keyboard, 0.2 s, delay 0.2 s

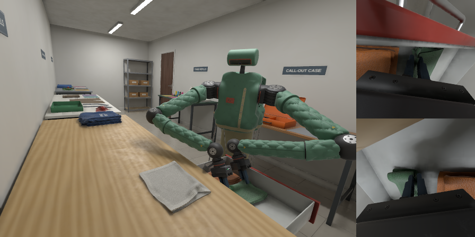R 282 552 749, 28 86 -44, -48 52 71, 9. L 420 555 841, 29 85 -44, 47 -53 -71, 10. Base. Camera 1264, 1 24 97, 100 -6 0

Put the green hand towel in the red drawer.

R> x4 L> f1 x3
